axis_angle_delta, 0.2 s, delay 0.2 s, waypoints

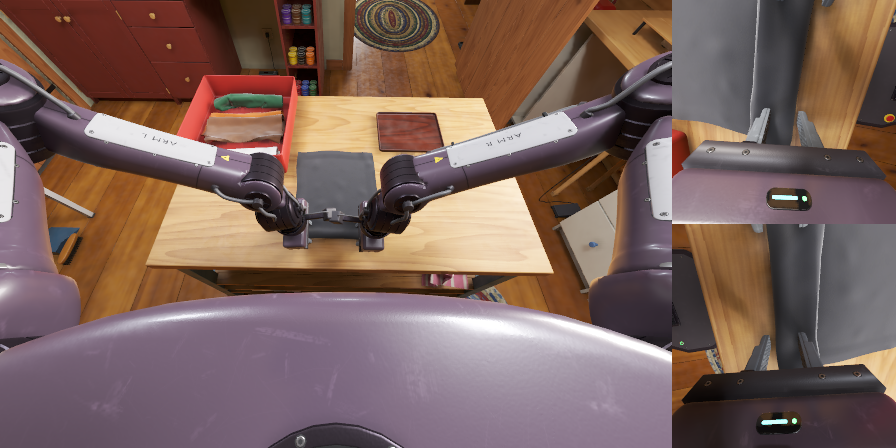R 371 -65 22, 25 14 -96, 97 0 26, 39. L 379 77 20, 26 -14 -96, -97 -1 -26, 39. Base. Head 0 63. Camera 97 0 604, 46 0 -89, 0 -100 0

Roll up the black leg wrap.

right position: -0.3 0.0 -0.1; gripper: 3.0
left position: -0.3 0.0 -0.2; rotation: -0.34 0.91 -0.25 0.1; gripper: 3.1
base: 0.0 0.0 0.0
head: 0.8 -0.2
